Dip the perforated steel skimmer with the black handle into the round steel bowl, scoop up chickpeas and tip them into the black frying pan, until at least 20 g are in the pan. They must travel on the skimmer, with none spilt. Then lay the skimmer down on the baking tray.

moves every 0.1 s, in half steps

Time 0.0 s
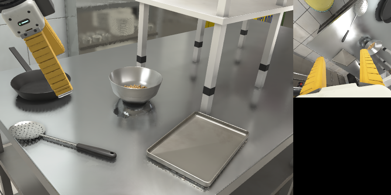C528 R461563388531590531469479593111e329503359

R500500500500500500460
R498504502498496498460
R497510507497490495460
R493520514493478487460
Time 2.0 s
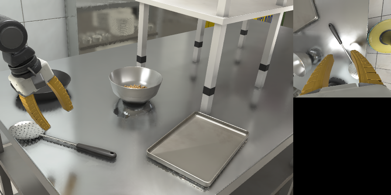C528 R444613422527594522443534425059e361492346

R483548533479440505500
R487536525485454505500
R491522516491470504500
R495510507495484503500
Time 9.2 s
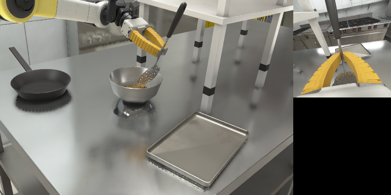C528 R517584485567537435431497428007e420537434

R502544498
R500538500503500503500
R500534502506500507500
R500532500508502510500
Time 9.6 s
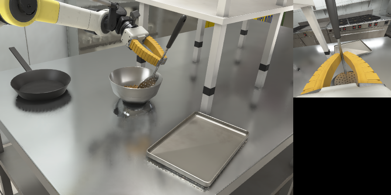C528 R518593485565540436431497428007e421540435

R498530500511500514500
R498528500514500515500
R498526500516500517500
R498528502517500521500
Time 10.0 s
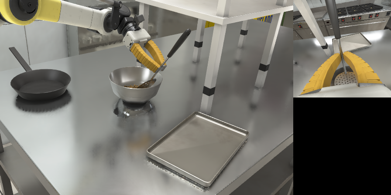C528 R517599485560554440431496428007e422538433

R498528502517500523500
R498528500519500522500
R497528503519500522500
R495530505519500522500
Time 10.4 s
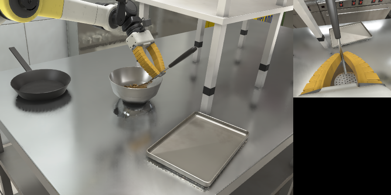C528 R517606486549571449432495427007e424536430

R493530506519500522500
R493528506519500520500
R491522506517500519500
R492518508515500519500
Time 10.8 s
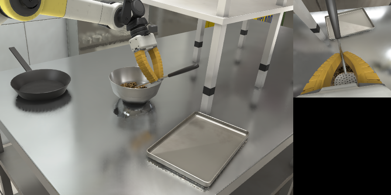C528 R515611487539582458432494427007e426534427

R492514508517500519500
R491512506517500519500
R495506503514500517500
R497502503514500517500
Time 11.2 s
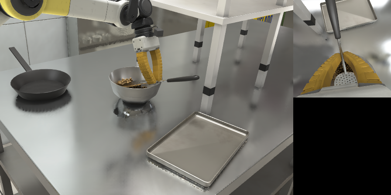C528 R514613488527590467433493426007e428533425

R500500500517500519500
R505498495519500520500
R509496494519500522500
R512494491520500524500
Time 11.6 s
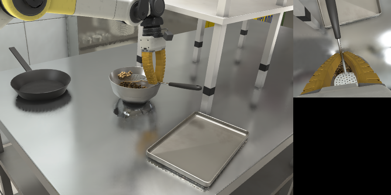C528 R515613488511598481435492425007e432532421

R512494489522500526500
R512494489522500526500
R508492492522500526500
R507492494522500526500
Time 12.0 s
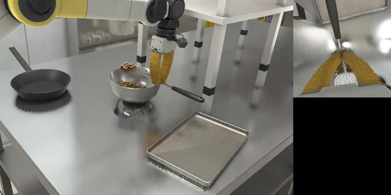C528 R517612486494600495436492423007e438533416

R503494497519500522500
R500496500514500517500
R498496500508500508500
R500494498500500500500
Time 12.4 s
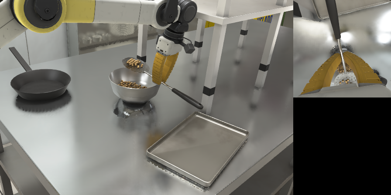C528 R517611485482598506437493423007e442536413

R503488497492500492500
R503482497489500486500
R502486498491500488500
hold
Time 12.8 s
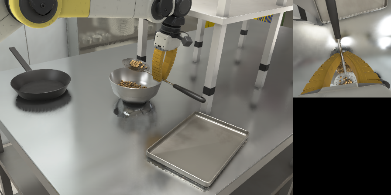C528 R517608485489599500437493423007e440534414

R502500500
hold
R500498500
hold
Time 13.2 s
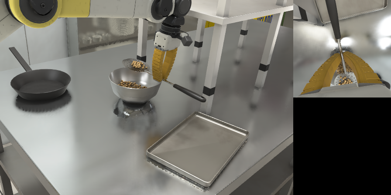C528 R518608485489599499437493423007e440534414

hold
hold
hold
hold
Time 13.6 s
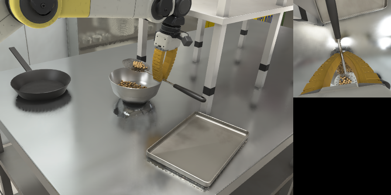C528 R518608485489599499437493423007e440534414

hold
hold
hold
hold
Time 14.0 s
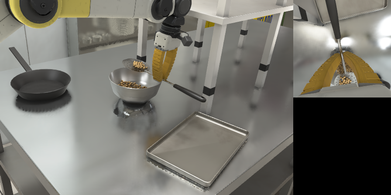C528 R518608485489599499437493423007e440534414

hold
R492498500
R484498502
R468498503498500498500
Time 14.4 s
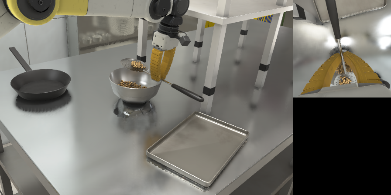C528 R515608485489599499437493423007e439532414

R454498504
R434498507497500497500
R420496508497500497500
R408496508497500497500
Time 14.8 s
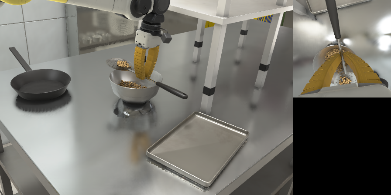C528 R501608487492600498436493423007e430522412

R400496510495500497500
R393494509495500497500
R394494511495500497500
R393496509495500497500
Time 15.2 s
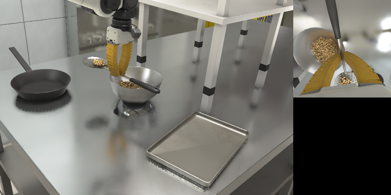C528 R478607489495600495436493424007e417511410

R395496509495500497500
R393496509497500497500
R396494511497500497500
R394494511495500497500
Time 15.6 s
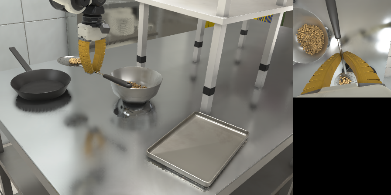C528 R455606490499600492436493424007e406505407

R396496511496500499500
R406496509496500499500
R413496507498498498500
R428498506498498498500
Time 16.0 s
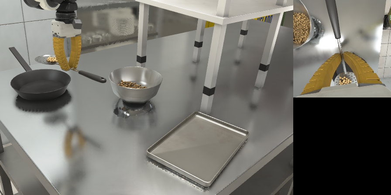C528 R436606492502599490436493423007e397501405

R446498504
R462498504498500500500
R478498503
R490500502
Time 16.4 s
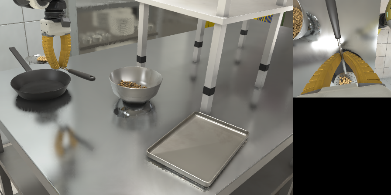C528 R429605493502599489436493424007e394500405

hold
hold
R500498500
hold
hold
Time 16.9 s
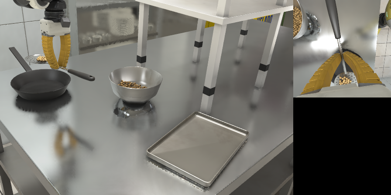C528 R428605493502599489436492424007e394500405

R502504502503500495500
R505508503506500490500
R507516505511500483500
R510524506515500476500
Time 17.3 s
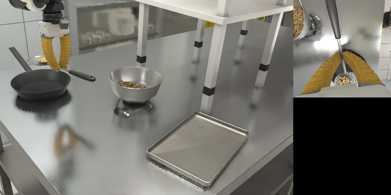C528 R429607494508599493436500423007e392500403

R510528506519500473500
R510528506520500471500
R507528505520500471500
R505526505522500469500
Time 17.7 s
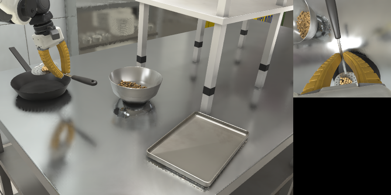C528 R432614495529596507438524425007e389498401

R503522503522500470500
R502516502522500470500
R500508500520500471500
R498502498520500471500
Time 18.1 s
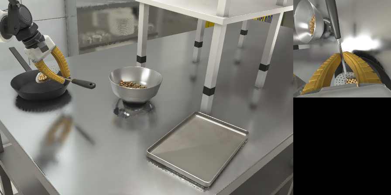C528 R432618495549585521446548431007e386497401

R495496497520500471500
R495490497520500469500
R493486495520500471500
R493488495517500476500
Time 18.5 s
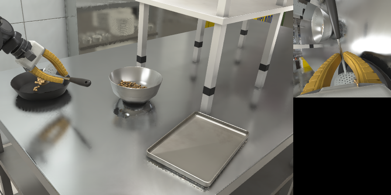C528 R431616495564570532458567439007e382498403

R495490495512500481500
R495494497510500488500
R498496498
hold
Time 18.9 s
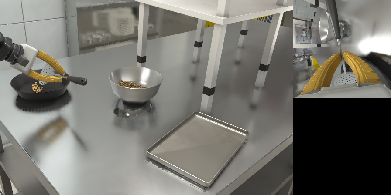C528 R430614494572559538466577445007e381499405

hold
R500500500500500498500
hold
hold
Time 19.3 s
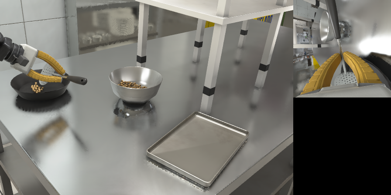C528 R430614494572558538467577445007e381499405

hold
R500490500
R502478502498500500500
R506460501497502503500
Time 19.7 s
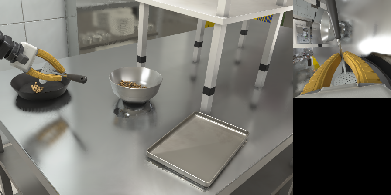C528 R430613494572558538467577445007e381498403

R511442502497502503500
R529424500490504502500
R548414495484506503500
R570420495478508503500
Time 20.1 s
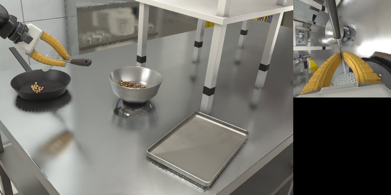C528 R436597494571563531462571440007e382493390

R586426491471512500500
R600440490465514500500
R606450489463516500500
R608462486463516498500
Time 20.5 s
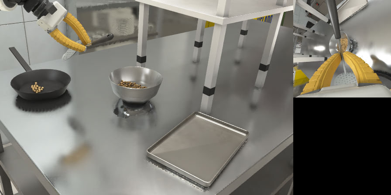C528 R456584492571570507455554429007e386494391

R611468483461516499500
R613474485461516499500
R613478485460516497500
R617482484458518497500
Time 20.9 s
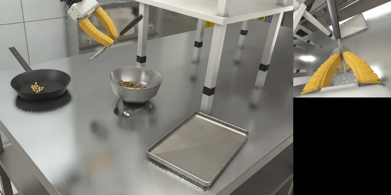C528 R480577488570568479446532422007e395501404

R618486486458518497500
R618490486458516495500
R613494485458516495500
R602496488462514496500
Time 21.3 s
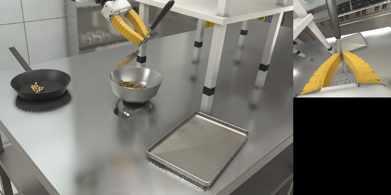C528 R505575485566556451436509424007e410517421

R586498491469512497500
R560498493478508495500
R538502496487504495500
R516500498493500497500
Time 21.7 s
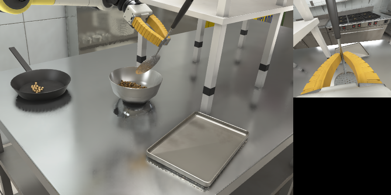C528 R519575483563546437431497428007e420532430

R504498499498500498500
hold
hold
R495508505495498495500
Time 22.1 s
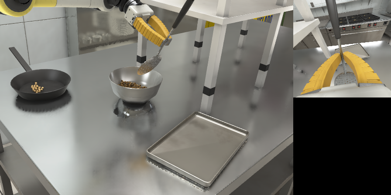C528 R519574483563545437431496428007e420533430

R490520510492500490500
R488534511491500488500
R491546506492500490500
R496550501494500493500
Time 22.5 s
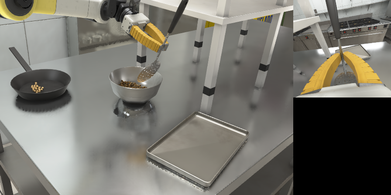C528 R517581485567536435431497428007e420536433

R500554502498500498500
R500548500500500502500
R500540500503502505500
R500536500506502507500
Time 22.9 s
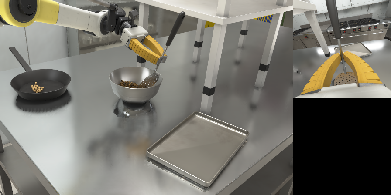C528 R517591485567535434431497428007e421541435

R500534500508500510500
R498532500511500512500
R498528500514500515500
R498530502517500519500
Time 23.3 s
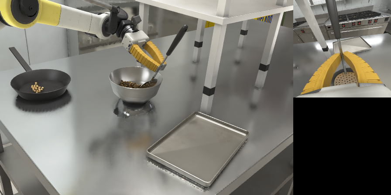C528 R517598485563546437431496428007e422540434

R498528500519500520500
R498528502519500522500
R498530502519500522500
R497530503519500522500
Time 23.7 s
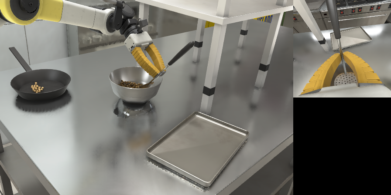C528 R517604485555561443431495428007e423537432

R495528503519498522500
R493524506517498521500
R491522506517500519500
R490518508517500519500
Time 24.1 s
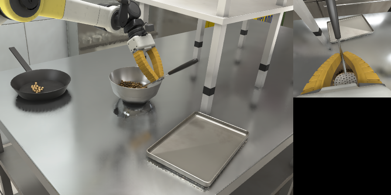C528 R516610486544577454433494426007e425535429

R490516508517500519500
R492512508517500519500
R493510508517500519500
R495506505515500519500
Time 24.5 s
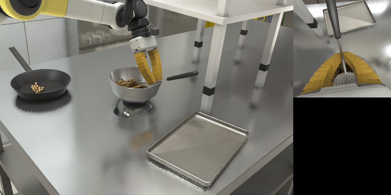C528 R514613488534586462433494426007e427533426

R497502503515500519500
R500498498517500519500
R503496495519500520500
R508494492519500522500
